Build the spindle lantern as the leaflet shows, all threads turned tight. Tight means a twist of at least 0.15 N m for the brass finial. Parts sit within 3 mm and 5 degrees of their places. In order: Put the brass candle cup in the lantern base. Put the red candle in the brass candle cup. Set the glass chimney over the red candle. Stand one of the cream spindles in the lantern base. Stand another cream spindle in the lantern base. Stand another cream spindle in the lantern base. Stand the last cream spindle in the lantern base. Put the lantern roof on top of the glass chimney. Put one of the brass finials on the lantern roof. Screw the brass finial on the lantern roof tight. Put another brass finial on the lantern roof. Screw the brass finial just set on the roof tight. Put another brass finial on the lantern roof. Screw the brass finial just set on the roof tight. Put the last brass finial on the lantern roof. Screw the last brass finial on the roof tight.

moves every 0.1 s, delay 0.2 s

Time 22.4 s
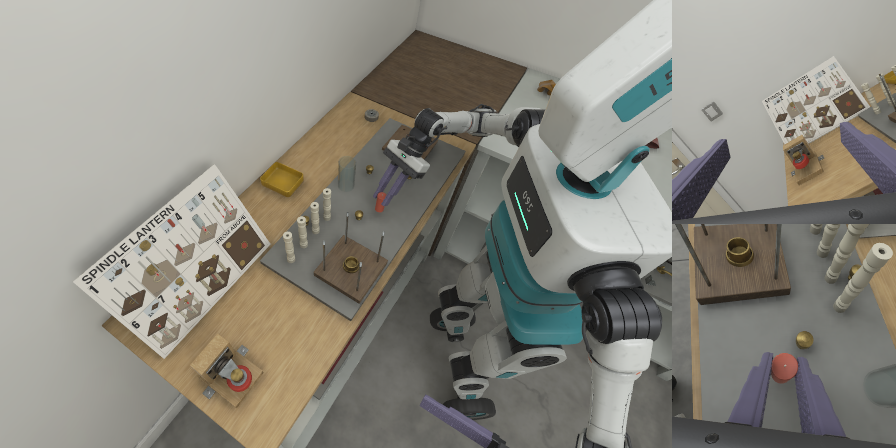C554 R533726434460585465434500575027e608704500 L530674276417507555553540575128e633718271

R494459465501486499500e442477486
R491466465500488499500e450471488
R487479464500491499500e458481481
R481495462500495500500
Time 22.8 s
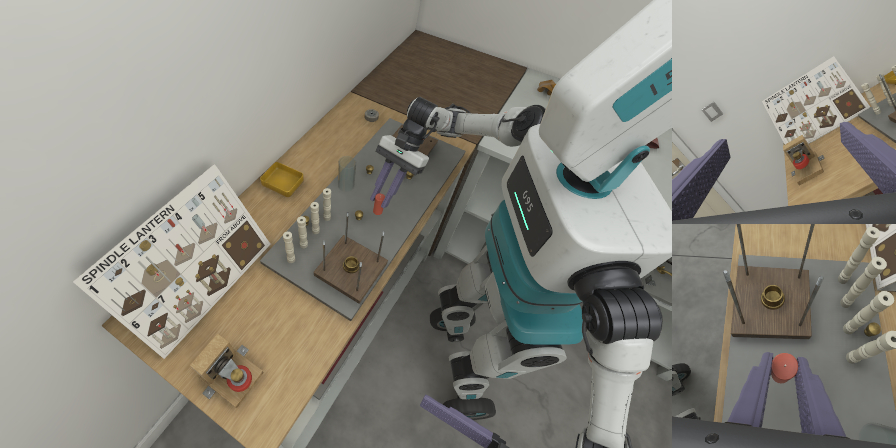C554 R530708419469586460421500561026e583695494 L530674276417507555552540575128e633718271

R476509460499498501500
R475518459
R475522460499500501500
R478524466
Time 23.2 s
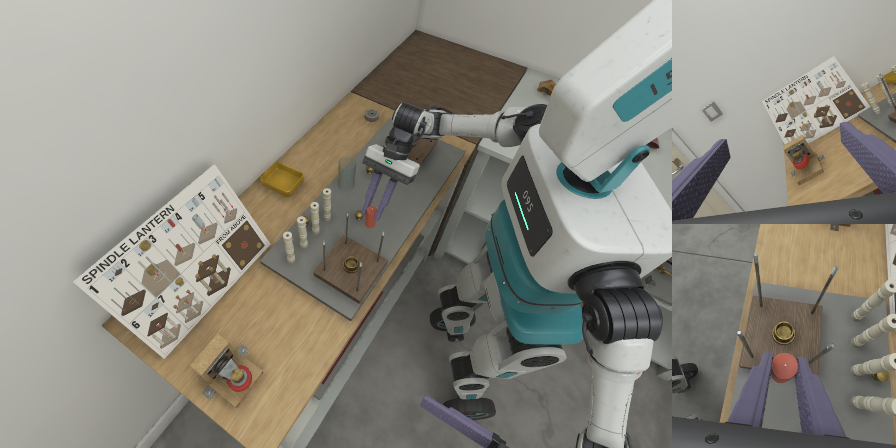C554 R521708402473587458417501555026e570695480 L530674276417507555552540575128e633718271

R483526475
R490524485
R495519494
R499512499
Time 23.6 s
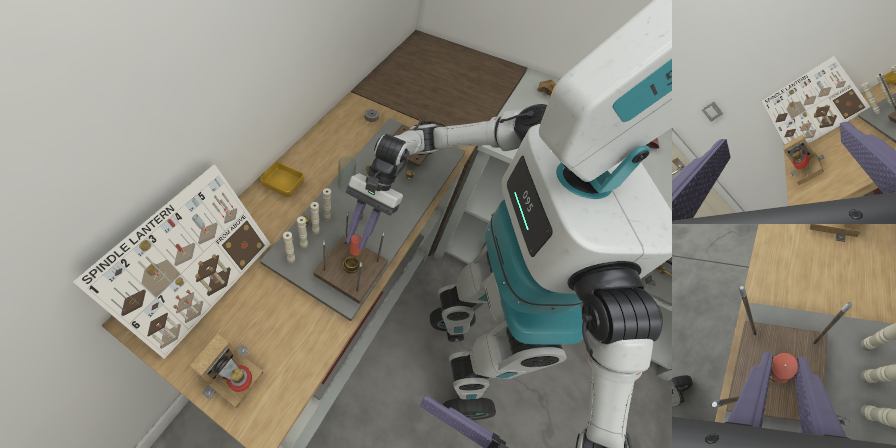C554 R513719389473587458417501555026e567699471 L530674276417507555553540575128e633718271

R500505501
hold
hold
hold
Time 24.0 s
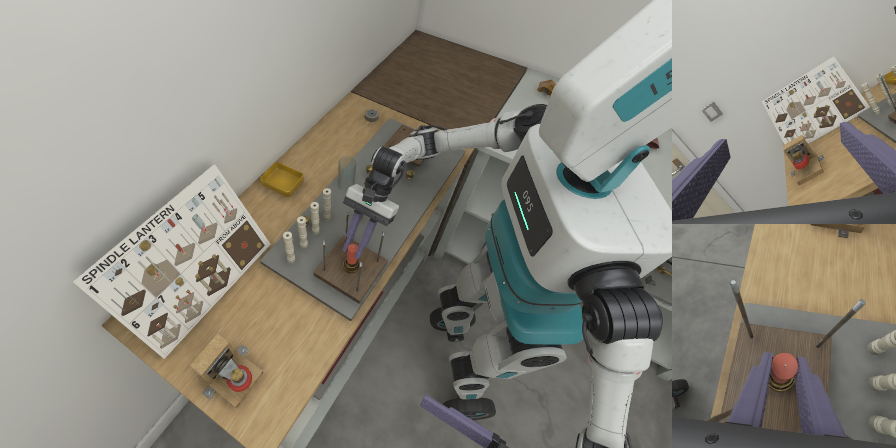C554 R512723388472586458417500555026e568701472 L530674276417507555553540575128e633718271

R500503500
R500507500
R500511500
R500513500
R500512500
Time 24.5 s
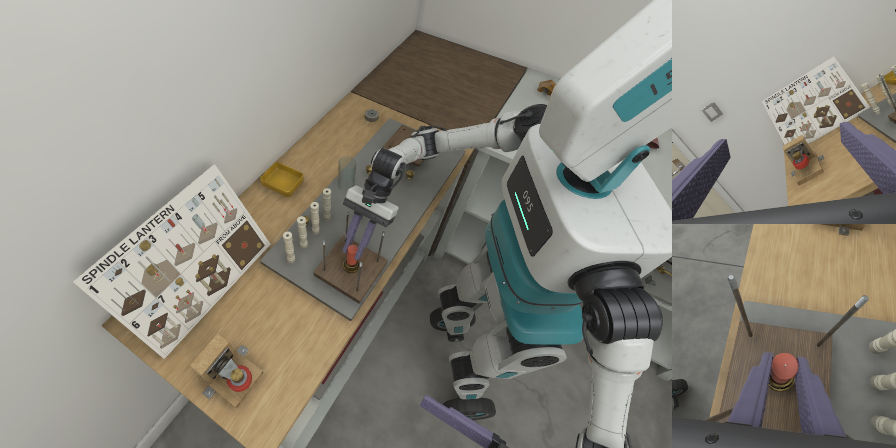C554 R512726388472586458417500555026e569702472 L530674276417507555553540575128e633718271

R499509501
hold
R500501500
hold
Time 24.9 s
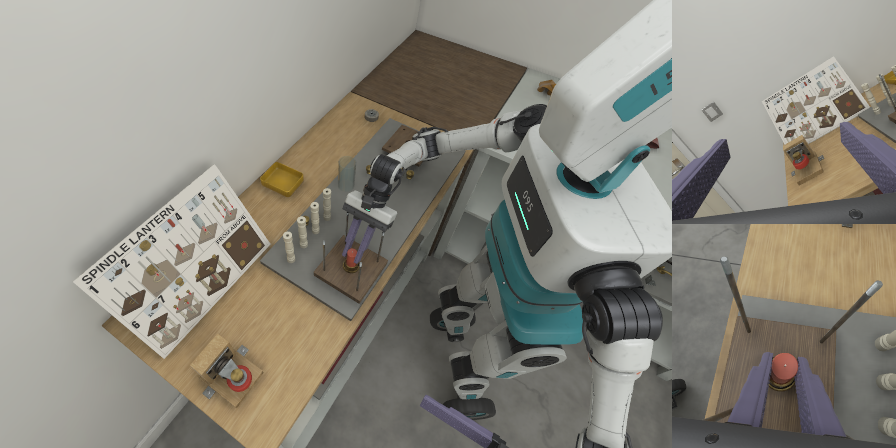C554 R512730388472586458417500555026e571703473 L530674276417507555553540575128e633718271

hold
hold
hold
R501501499
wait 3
R500501500500500500515
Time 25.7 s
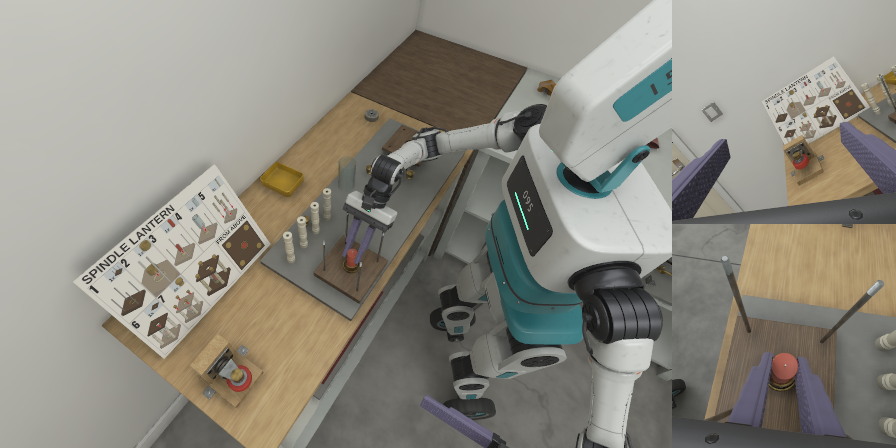C554 R512730388472586458417500556026e571703473 L530674276417507555553540575128e633718271

hold
hold
hold
R499495500
R500486500
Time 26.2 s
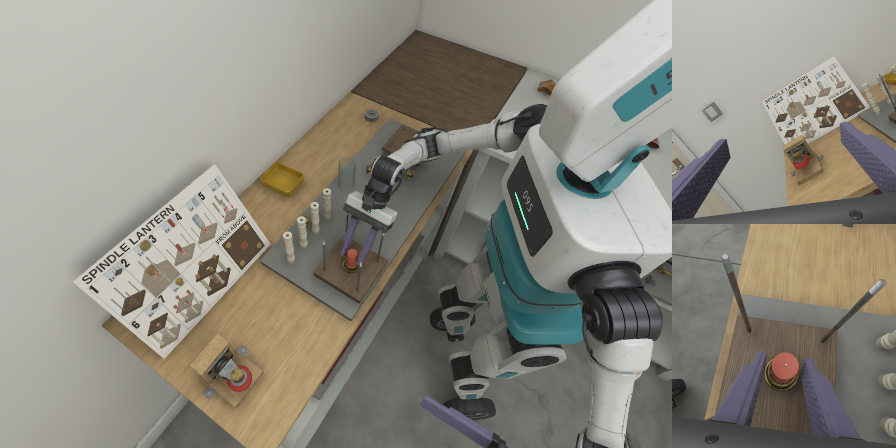C554 R512730388472586458417500556041e571703473 L530674276417507555553540575128e633718271

R500472500500502500500
R499458500500505500500e483485491
R499450501500508500500e480481487
R499448502500512499500e478475487
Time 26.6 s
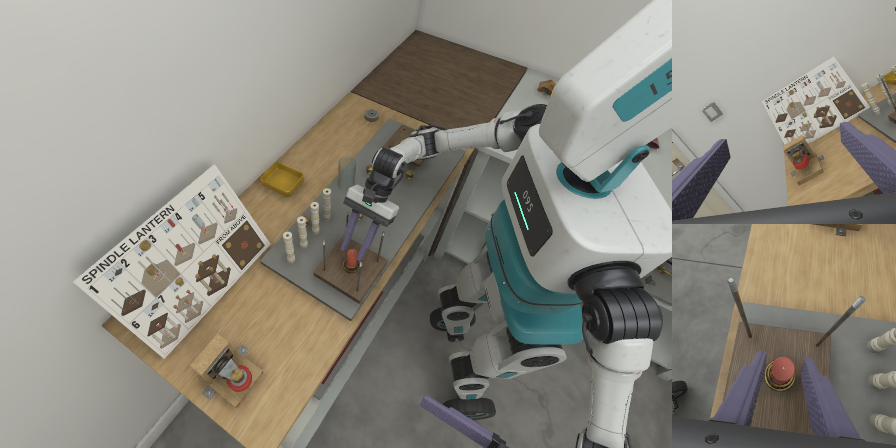C554 R512719388470586459419500559041e566699471 L530674276417507555553540575128e633718271

R498455509501515499500e481468499
R497467521501516500500e490466516
R496482536500516500539e504470534
R497496548500516500500e516480542
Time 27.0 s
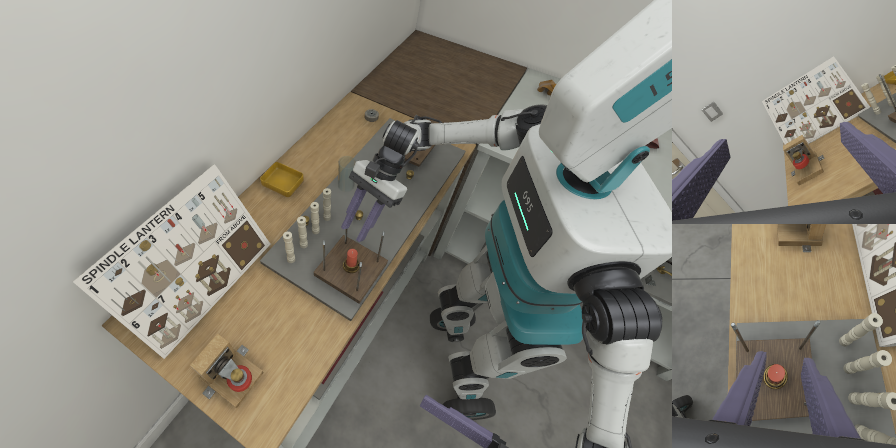C554 R511699393462586467433500574041e559686471 L530674275417507555553540575128e633718271

R497504554500516500500e523492539
R497506556500516499500
R497507557500516499500
R497506556500516500500
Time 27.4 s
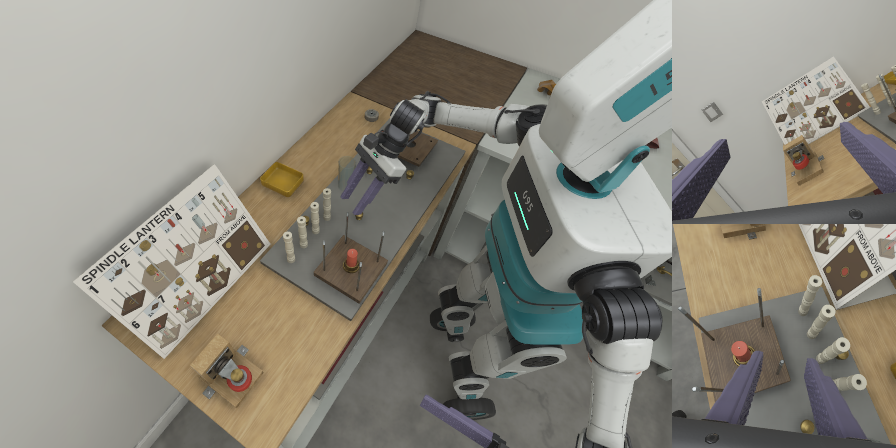C554 R510699416455586477454500589070e568681489 L530674276417507555553540575128e633718271

R497506556501516500500
R497507556501516499500
R498510556501516499500
R498513555500517500500
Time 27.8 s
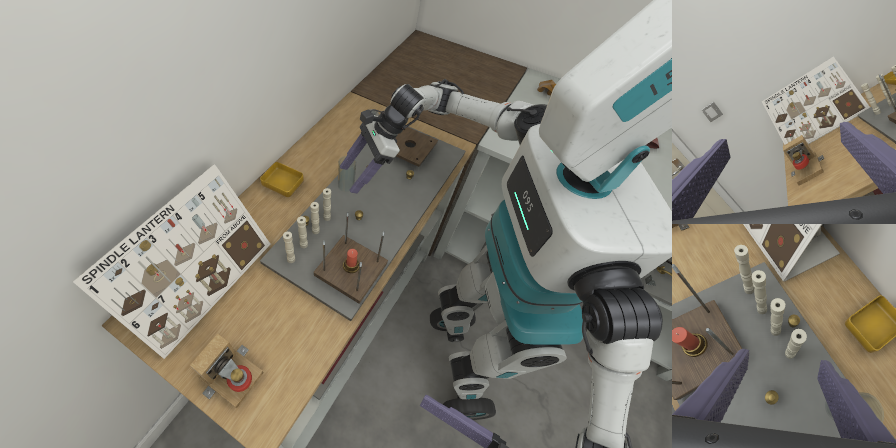C554 R509702441452587488477500597080e582679501 L530674276417507555553540575128e633718271

R498516552500516500500
R498518547501514500500
R499518536501511500500
R499515521500506500500
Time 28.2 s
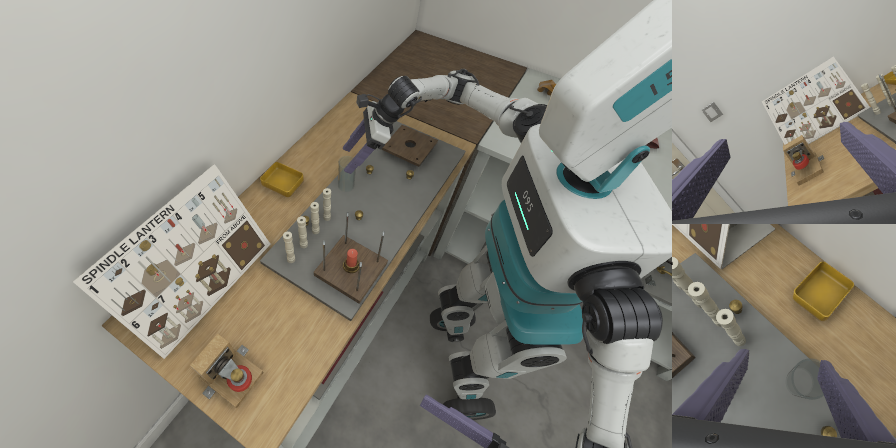C554 R509709464450587500500500600080e596676509 L530674276417507555553540575128e633718271

R500510509500502500500
hold
R500501500
hold
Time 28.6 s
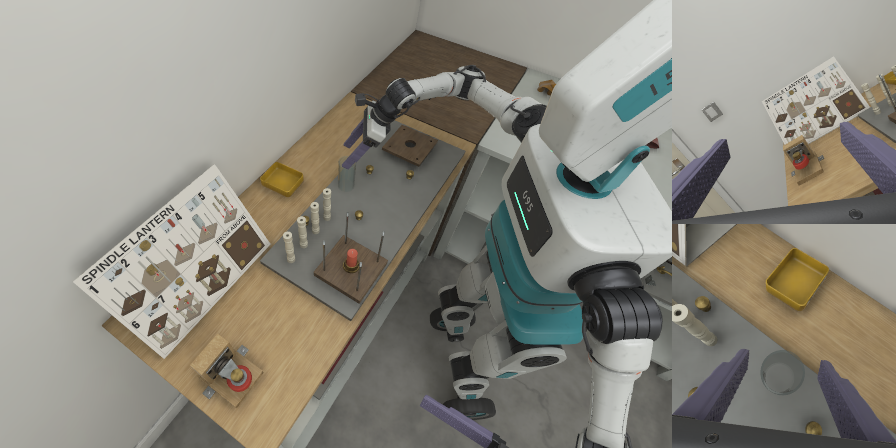C554 R509714470450587503506500600080e600675511 L530674276417507555553540575128e633718271

hold
R500505500
R500512500
R500519500
R500523500
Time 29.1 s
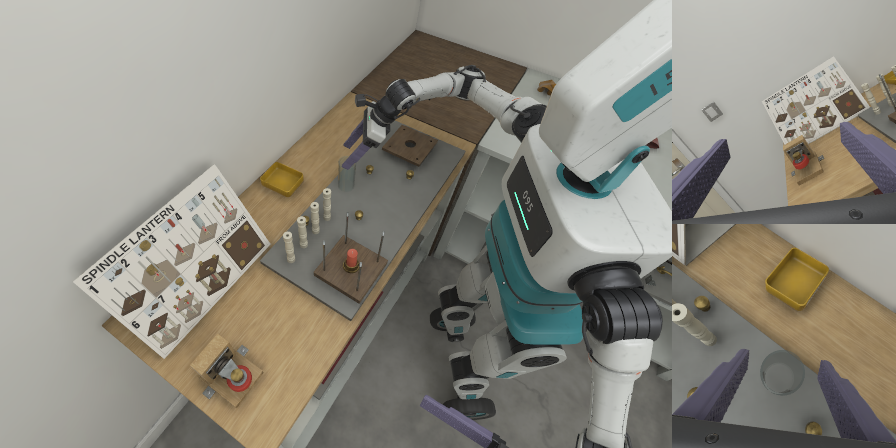C554 R508715469450587503506500600080e600676511 L530674276417507555553540575128e633718271

R500521500
R501515500
R500507501
R500502500
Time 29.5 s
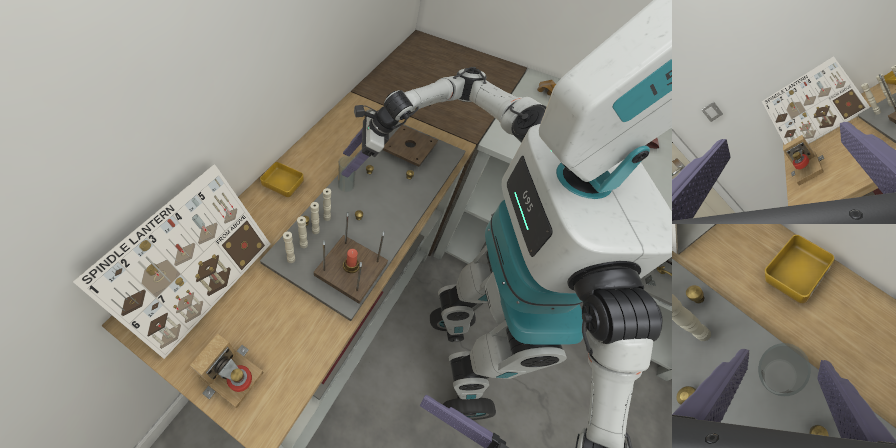C554 R509724469451587503506500600080e602678511 L530674276417507555553540575128e633718271

hold
hold
R500500500500501500465
hold
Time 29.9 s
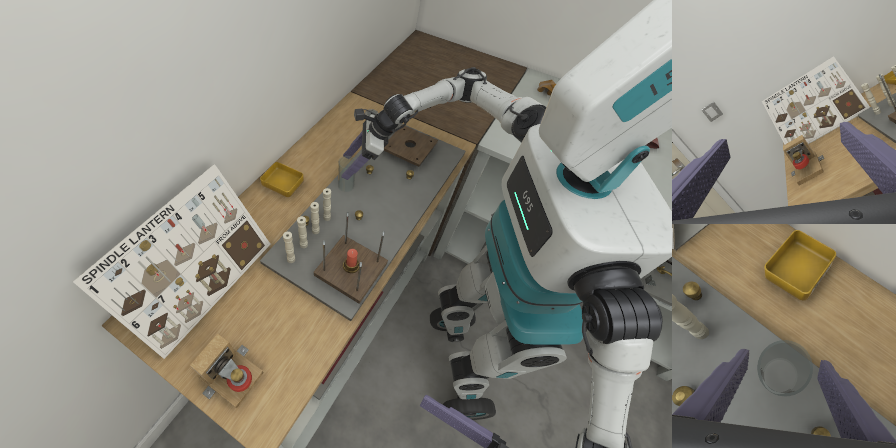C554 R509725470450587503506500600080e602678511 L530674276417507555553540575128e633718271

hold
hold
hold
hold
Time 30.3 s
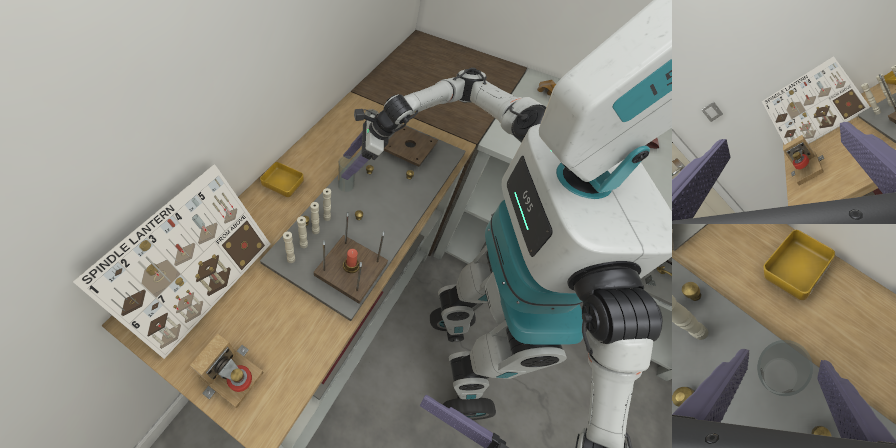C554 R509725470451587503507500600069e602678511 L530674276417507555553540575128e633718271

R500498500
R500490500
R500479498500499500500
R500465492500498500500
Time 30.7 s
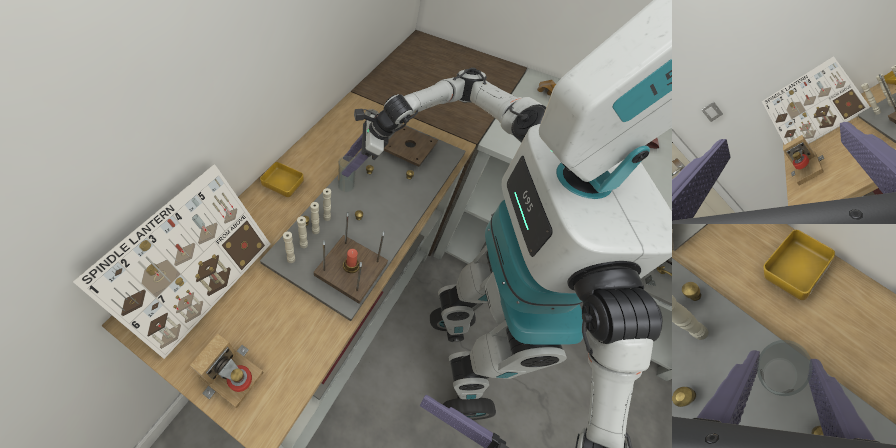C554 R509725470451587503507500600057e602677511 L530674276417507555553540575128e633718271

R500455485500497500500
R501452478501495500500
R501453472500494500500
R501454470500493500500
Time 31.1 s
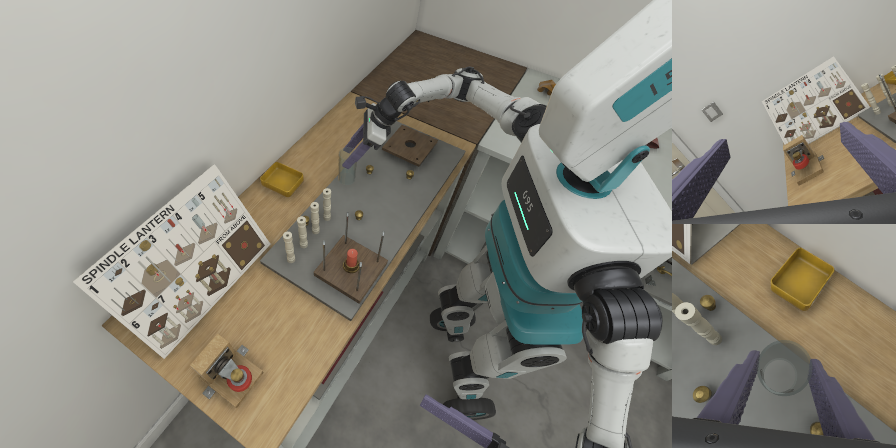C554 R509708465451587501503500600057e594676509 L530674276417507555553540575128e633718271

R501455469500493500500e468484486
R501457468500493501500e472473488
R502460466500493501500e475467487
R502470459499493500500e478468487
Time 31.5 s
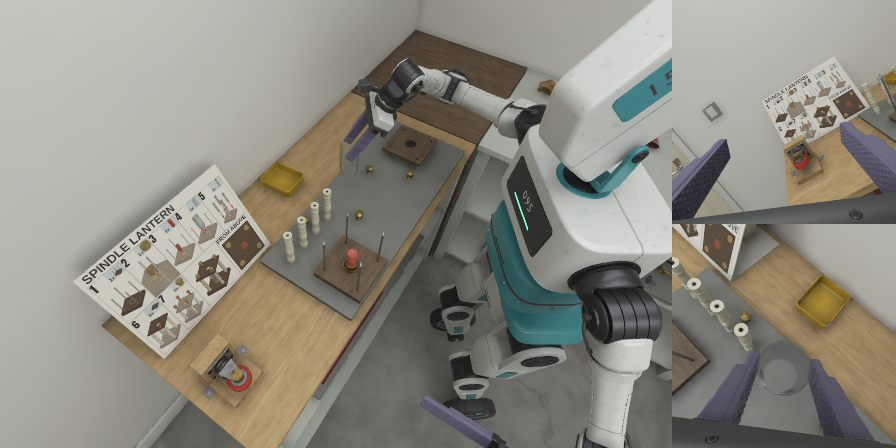C554 R509688452451587497493499600057e580669502 L530674276417507555553540575128e633718271

R502481453499493500500e478470484
R502489448500493500500e476476479 Le499502500
R502492445500493501500e476479475
R502494445499493501500e477481472
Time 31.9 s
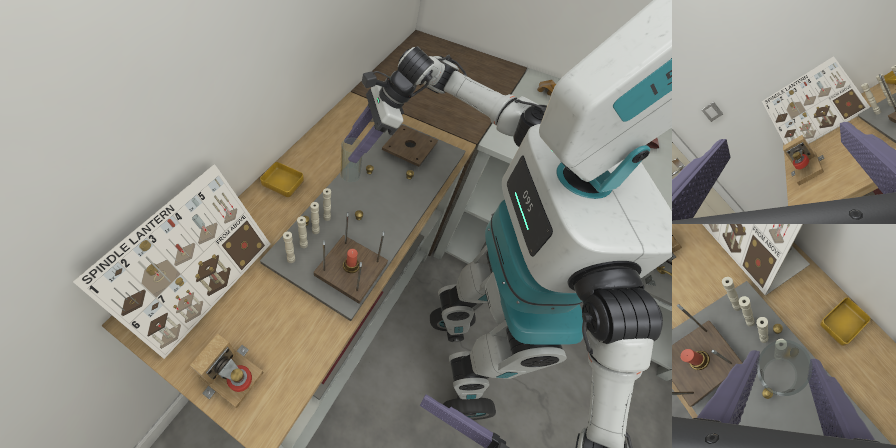C554 R510677433452587492482499598057e569656494 L530674276417507555553540575128e633718271

R503495445499493500500e476486467
R503495444499493500500e476490463
R503496446499493500500
R503503454499493500500
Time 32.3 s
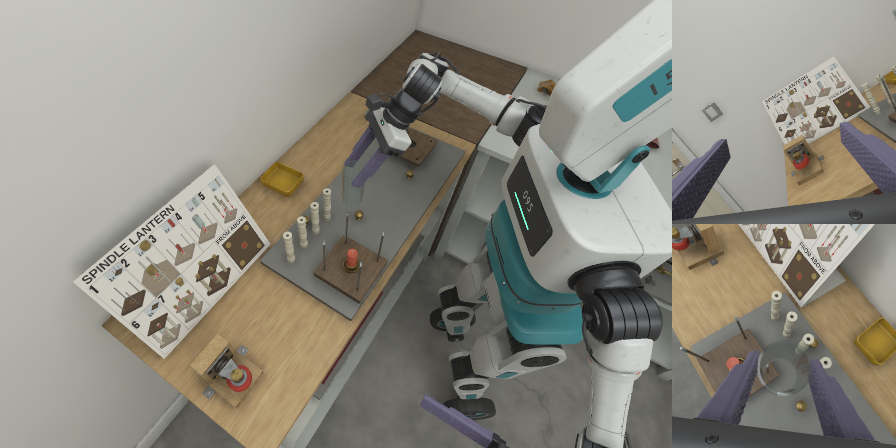C554 R511674408453587487472499596057e558650480 L530674276417507555553540575128e633718271

R502515464500493501500
R501532479500494501500
R501545492499494500500
R500550499499494500500
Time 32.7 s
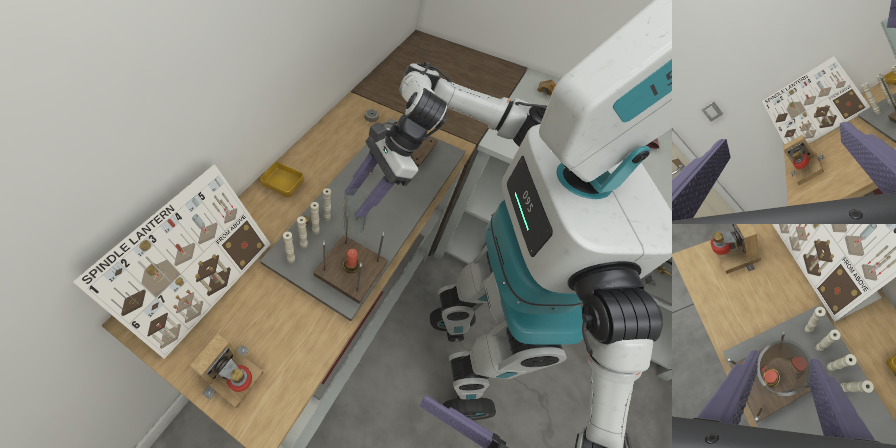C554 R511679389454587482463499593057e552652470 L530674276417507555553540575128e633718271

R500548500500496500500
R501545500500498500500
R501540500
R500530501
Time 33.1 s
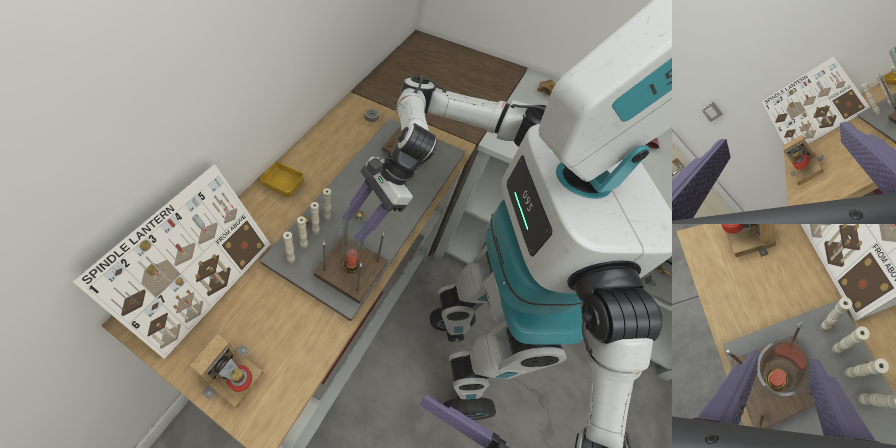C554 R511700388455587478456500590057e555664474 L530674276417507555553540575128e633718271

R500520501
R500509500
R501502500
hold
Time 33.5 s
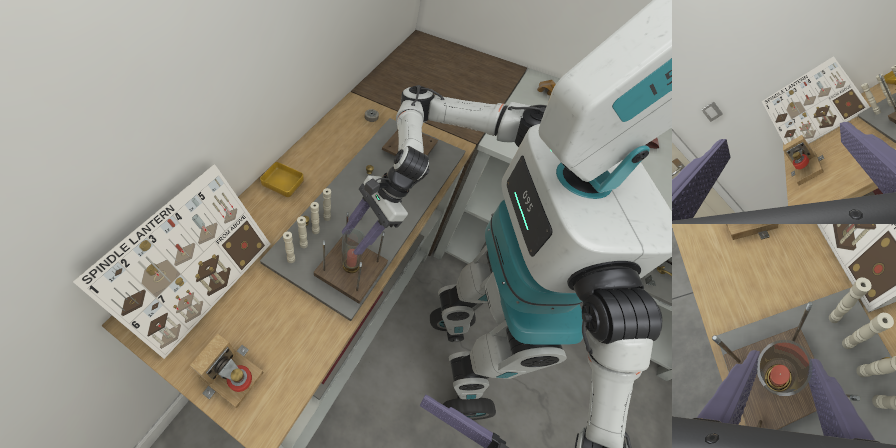C554 R512713388455587478456500590057e556670475 L530674276417507555553540575128e633718271

R500499500
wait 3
R500499500
hold
hold
R500501500
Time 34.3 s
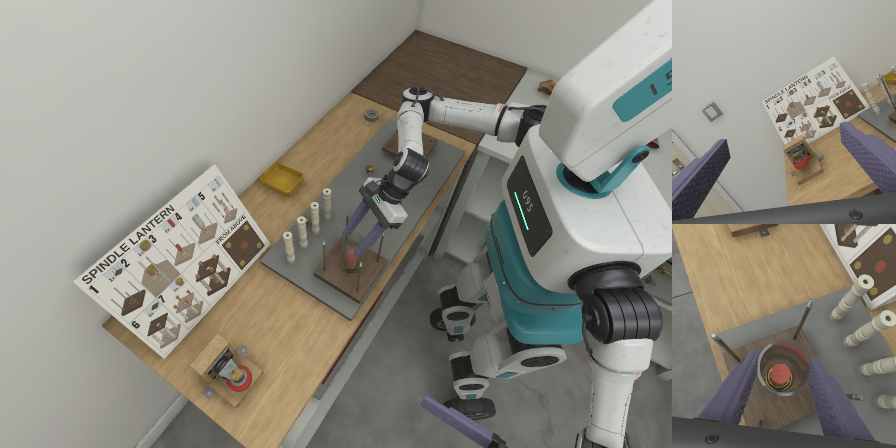C554 R512712388455587478456500590057e556670475 L530674276417507555553540575128e633718271

R500504500
R500508501
R500510501
R501511500
R501511500
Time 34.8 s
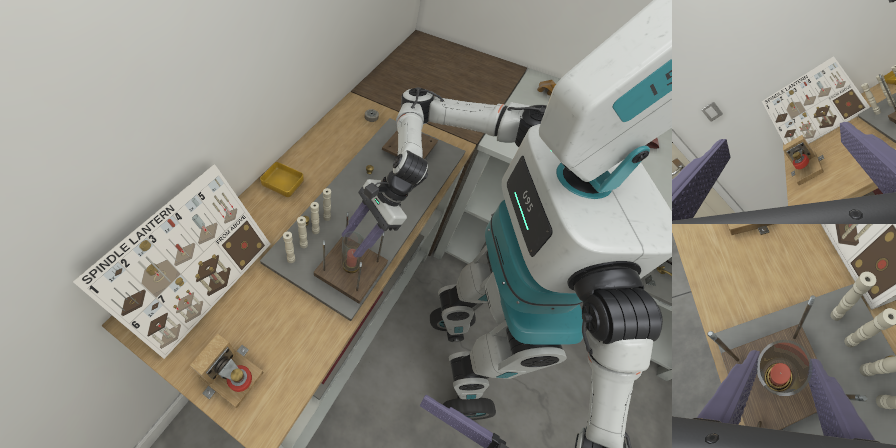C554 R511715389455587478456500590057e556671476 L530674276417507555553540575128e633718271

R500509500
R500507500
hold
hold
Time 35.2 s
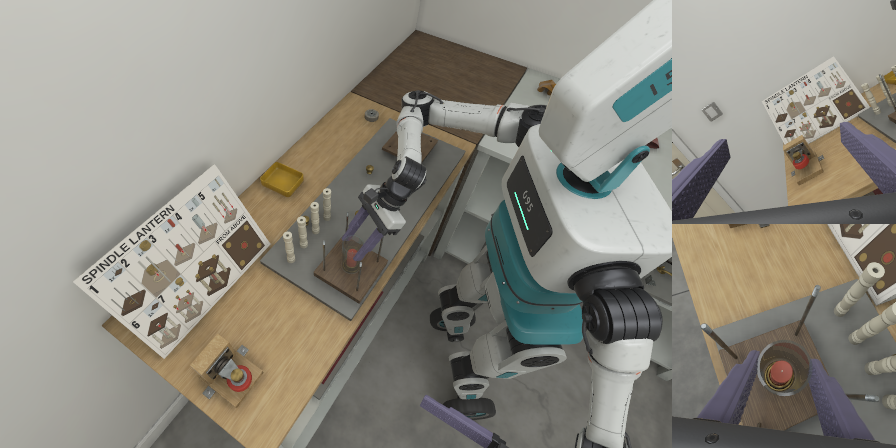C554 R512720388455587478456500590057e557673476 L530674276417507555553540575128e633718271

hold
R500500500500500500512
hold
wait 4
R500495500
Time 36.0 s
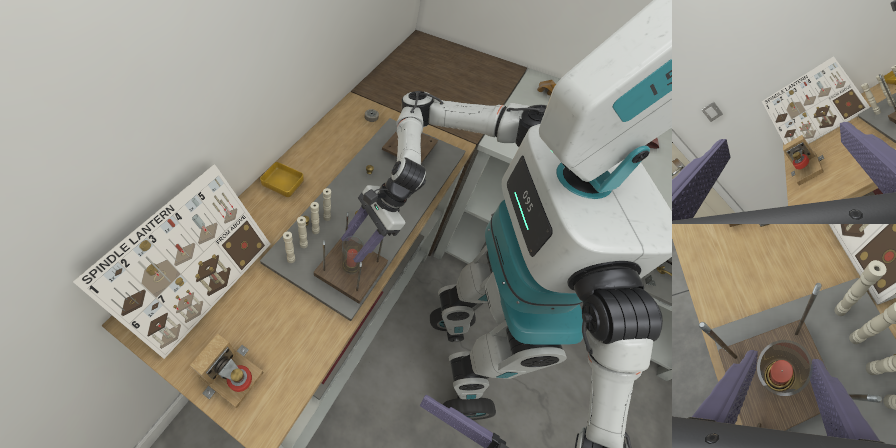C554 R512720389455587478456500590068e557673476 L530674276417507555553540575128e633718271

R500486500
R496474500
R489463501500501500500
R480458503500503501477
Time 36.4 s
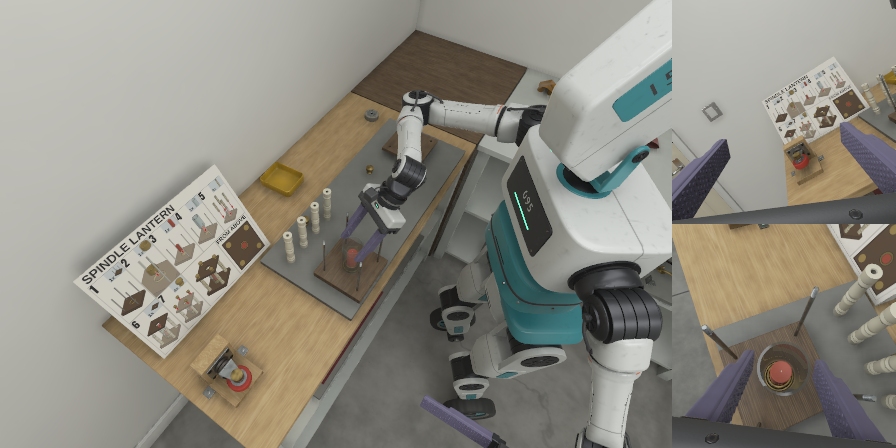C554 R511716389455587478456500590069e556670476 L530674276417507555553540575128e633718271

R471460505499504502500
R463472506499505502500
R456488507499505502500
R452502508499505503500
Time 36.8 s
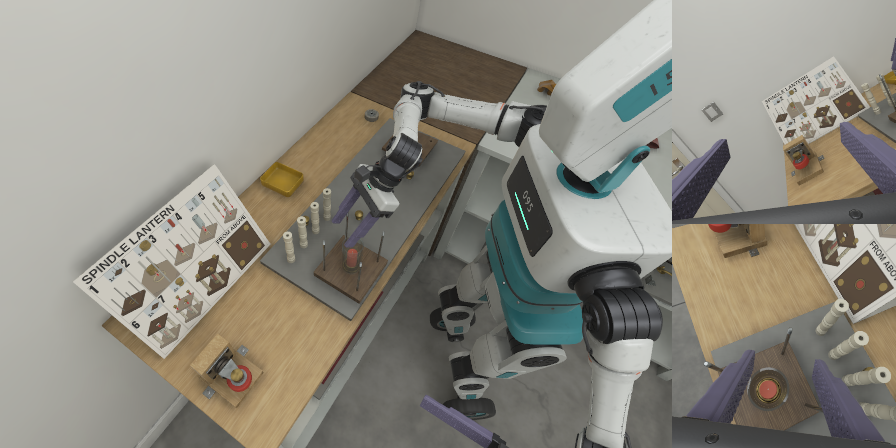C554 R501698390453586479460500592047e554662472 L530674276417507555553540575128e633718271

R450512508499505503500
R451519508499505503500
R455522507499505503500
R466520506500504503500
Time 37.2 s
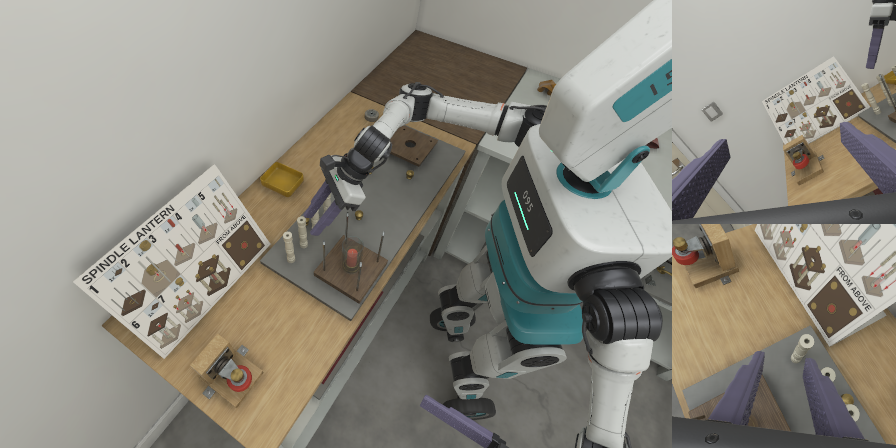C554 R480700394449584482467500594046e552664467 L530674276417507555553540575128e633718271

R480517504500502502500
R491512501
hold
hold
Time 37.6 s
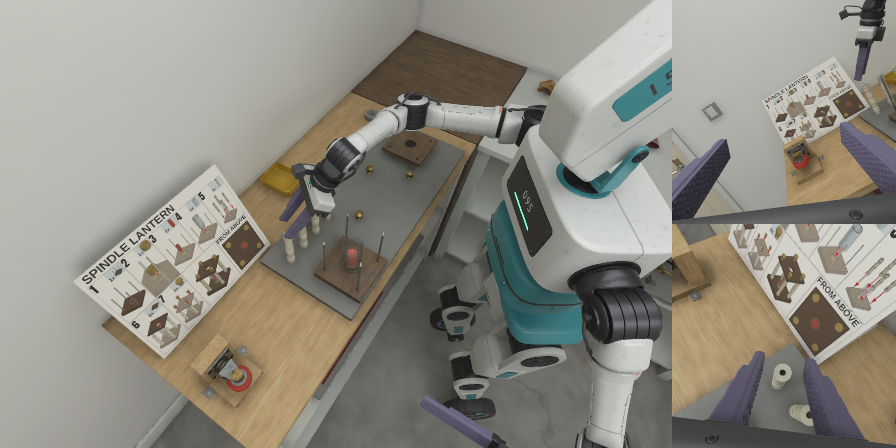C554 R467708396446583484472500596046e551667464 L530674276417507555553540575128e633718271

hold
hold
hold
hold
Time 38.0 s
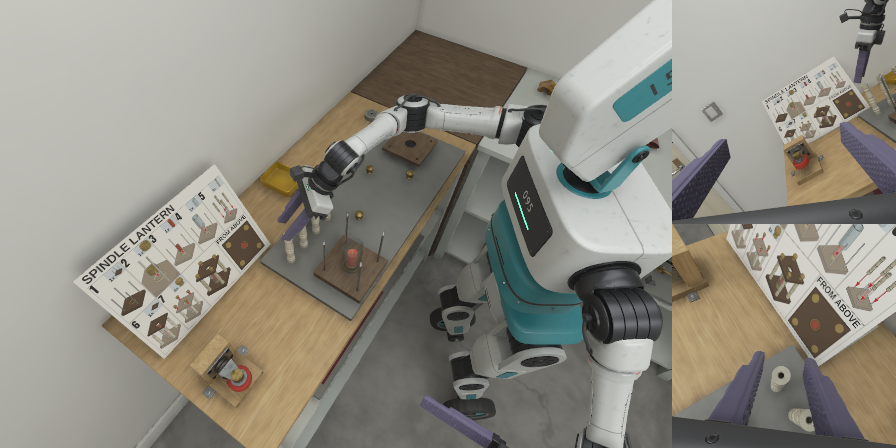C554 R467709396446583484472500596046e551667464 L530674276417507555553540575128e633718271

hold
R500501501
hold
R500500500
hold
R500501500
R501506500
R501512500
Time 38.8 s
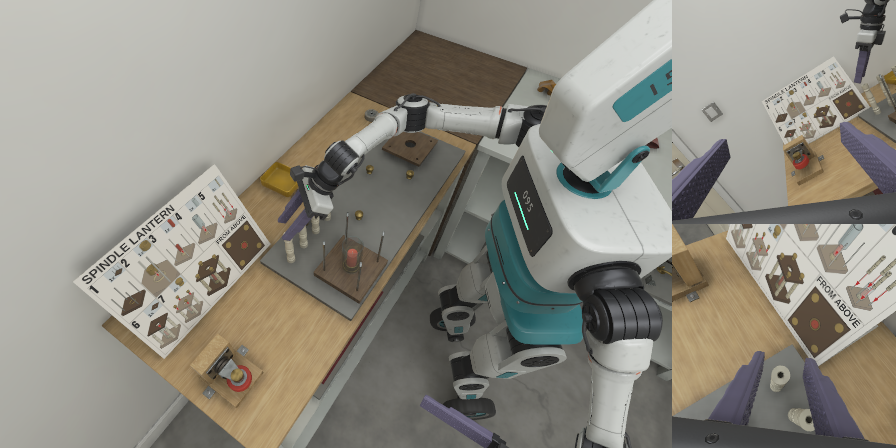C554 R467709396446583484472500596046e551667464 L530674276417507555553540575128e633718271

R500518500e502505503
R500522500
R501520500
R501515500
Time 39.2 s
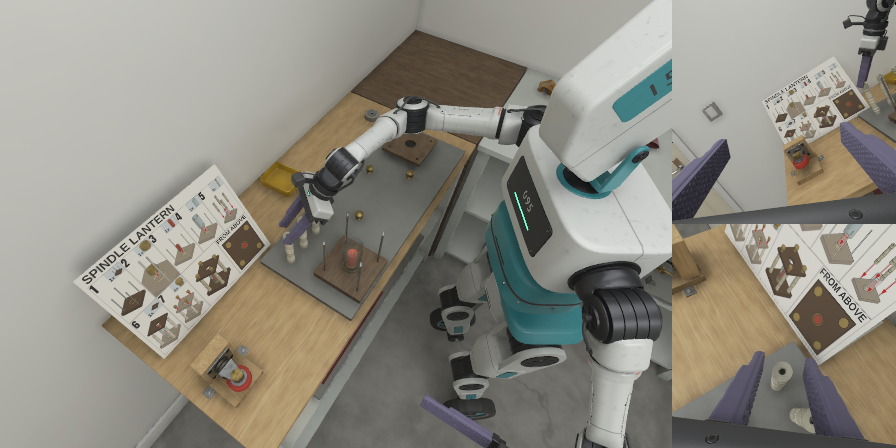C554 R467716396446583484472500596046e551670465 L530674276417507555553540575128e633718271

R500508500
hold
hold
hold
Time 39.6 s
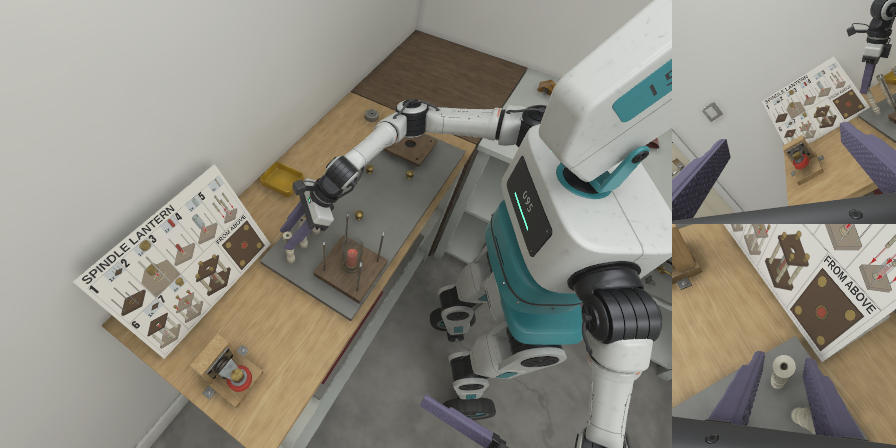C554 R467720396446583484472500596046e552672465 L530674276417507555553540575128e633718271

R500500500500500500463
hold
hold
hold
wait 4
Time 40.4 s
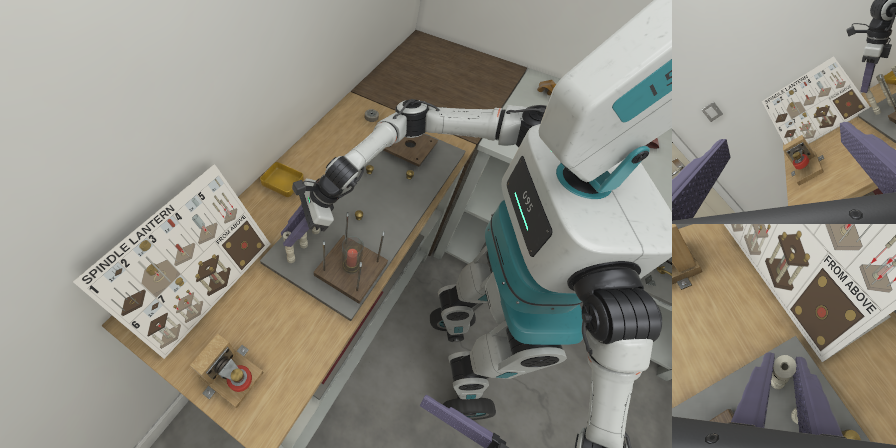C554 R467720396446583484472500596023e552672465 L530674276417507555553540575128e633718271

R500496500
R500489500
R502477499
R504465498
R509459496500498500500
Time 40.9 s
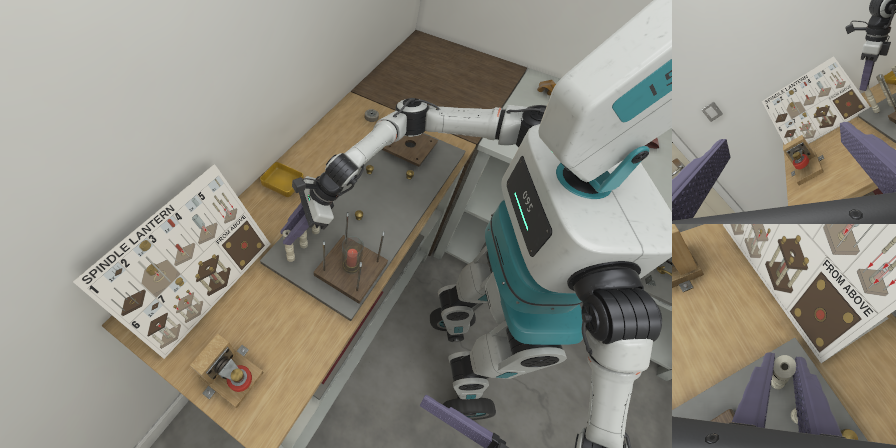C554 R468715396446582484472500596022e551670465 L530674276417507555553540575128e633718271

R515457493500497500500
R521458491500496500500
R524458489500495500500
R526459488500495500500
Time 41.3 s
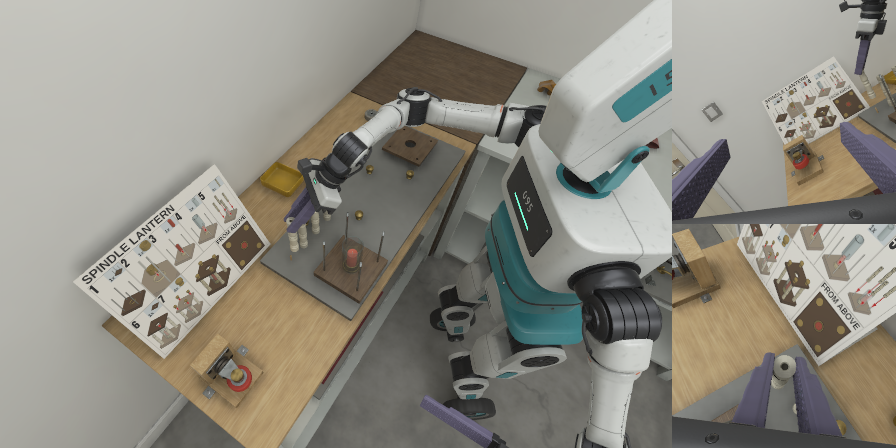C554 R474697393446582482468500595022e551661466 L530674276417507555553540575128e633718271

R526460488500495499500
R526462488500495499500
R525464489500495500500
R521474490500495500500
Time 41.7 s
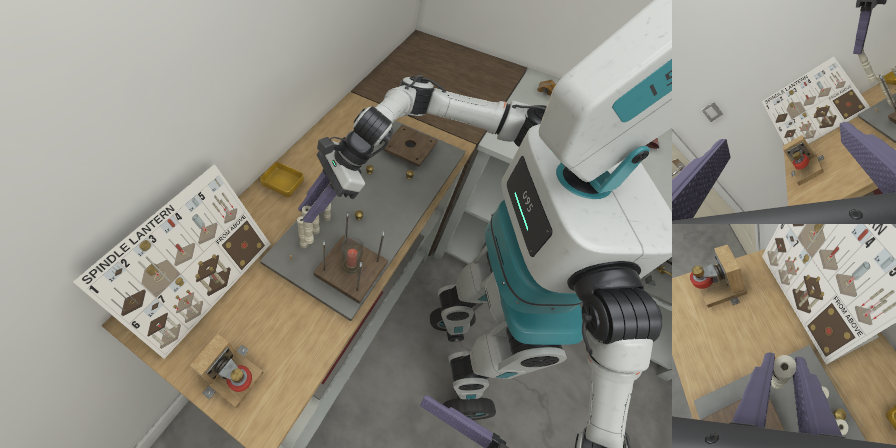C554 R485679388448582478461500592022e551653465 L530674276417507555553540575128e633718271

R514490493
R508503496500498499500
R503510498
R501510500
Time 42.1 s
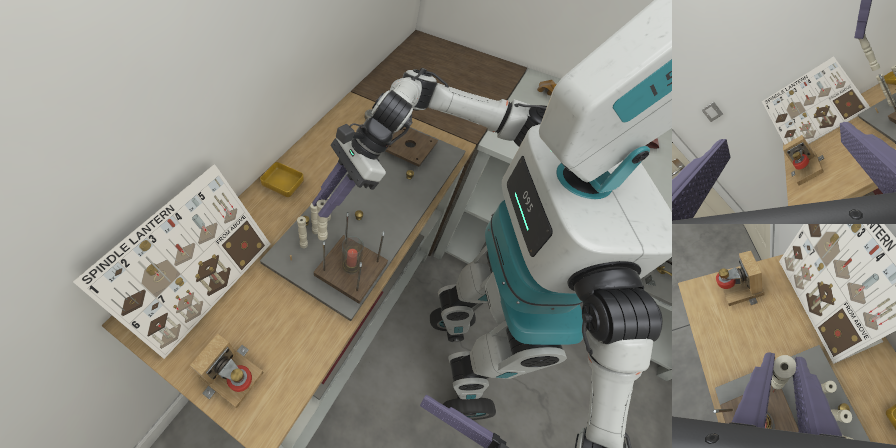C554 R492673385449582475456500590022e551650465 L530674276417507555553540575128e633718271

hold
R500501500
hold
hold
